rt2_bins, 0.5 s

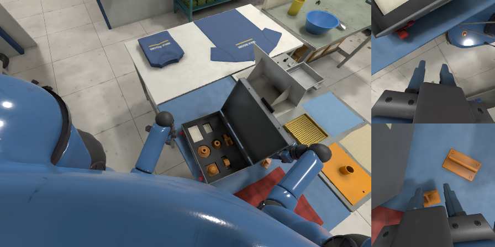R 477 -319 88, 18 40 -90, 90 -43 -1, 43. L 360 212 89, 0 0 -100, -99 -12 0, 33. Base. Camera 90 21 888, 44 16 -89, 34 -94 0

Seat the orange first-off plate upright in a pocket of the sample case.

0 200 142 128 139 121 151 138 128 128 128 128 128 128 166 128 128 128
